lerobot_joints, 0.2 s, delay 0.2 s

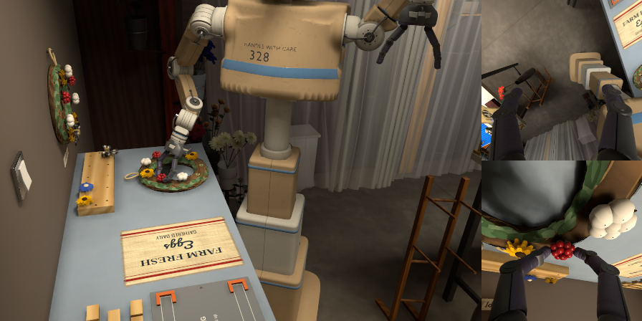R joints -37 35 -27 110 35 -49 -42, 186 -405 907, 41 -29 -86, 58 82 0, 35, tips 0 -26 145, 0 26 146. L joints -2 146 25 110 -79 58 -139, 272 386 1442, 0 0 -100, 0 -100 0, 126, tips 0 75 146, 0 -74 147. Torso joints 749. Base. Camera 1487 227 1719, -86 -21 -46, -25 97 3
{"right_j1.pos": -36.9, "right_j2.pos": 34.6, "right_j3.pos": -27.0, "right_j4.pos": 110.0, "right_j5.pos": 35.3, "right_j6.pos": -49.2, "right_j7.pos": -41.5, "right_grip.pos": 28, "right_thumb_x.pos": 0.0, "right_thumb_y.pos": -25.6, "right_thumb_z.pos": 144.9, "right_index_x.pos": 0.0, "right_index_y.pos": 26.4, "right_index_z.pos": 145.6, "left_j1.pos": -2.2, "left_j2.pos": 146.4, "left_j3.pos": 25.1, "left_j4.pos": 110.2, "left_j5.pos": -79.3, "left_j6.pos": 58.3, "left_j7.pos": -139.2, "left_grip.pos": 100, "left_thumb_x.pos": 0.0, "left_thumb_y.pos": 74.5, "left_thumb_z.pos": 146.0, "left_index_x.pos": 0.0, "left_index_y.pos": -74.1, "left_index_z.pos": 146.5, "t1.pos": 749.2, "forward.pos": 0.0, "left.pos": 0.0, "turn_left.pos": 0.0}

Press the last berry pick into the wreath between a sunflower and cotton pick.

{"right_j1.pos": -37.5, "right_j2.pos": 35.2, "right_j3.pos": -26.5, "right_j4.pos": 111.4, "right_j5.pos": 34.7, "right_j6.pos": -50.3, "right_j7.pos": -41.2, "right_grip.pos": 17, "right_thumb_x.pos": 0.0, "right_thumb_y.pos": 4.9, "right_thumb_z.pos": 132.3, "right_index_x.pos": 0.0, "right_index_y.pos": -16.7, "right_index_z.pos": 123.9, "left_j1.pos": -2.1, "left_j2.pos": 146.4, "left_j3.pos": 25.1, "left_j4.pos": 110.1, "left_j5.pos": -79.3, "left_j6.pos": 58.3, "left_j7.pos": -139.3, "left_grip.pos": 100, "left_thumb_x.pos": 0.0, "left_thumb_y.pos": 74.5, "left_thumb_z.pos": 146.0, "left_index_x.pos": 0.0, "left_index_y.pos": -74.1, "left_index_z.pos": 146.5, "t1.pos": 748.8, "forward.pos": 0.0, "left.pos": 0.0, "turn_left.pos": 0.0}
